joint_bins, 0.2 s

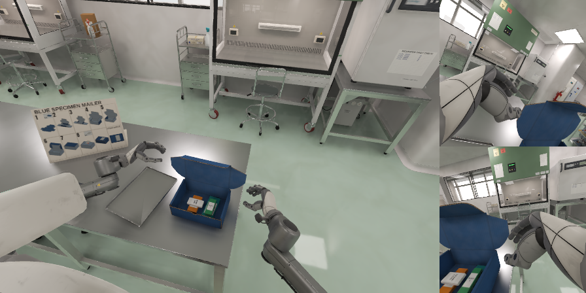R joints 16 54 -44 114 -5 -24 107, 616 -182 161, 32 70 -64, 94 -16 30, 35, tips 14 25 134, 25 76 135, 7 77 135, -11 77 131. L joints 23 55 -41 90 7 14 114, 694 249 208, 24 -92 -31, -95 -15 -29, 35, tips 14 -25 134, 25 -76 136, 6 -77 135, -11 -77 132. Torso joints 786. Base. Camera 83 -193 894, 72 19 -66, 28 -96 3

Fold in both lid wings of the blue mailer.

133 126 131 118 149 135 139 90 128 128 128 128 129 128 128 129 128 128 128 128 129 130 124 134 135 111 140 89 128 129 128 128 127 128 128 127 128 128 127 128 128 128 128 128
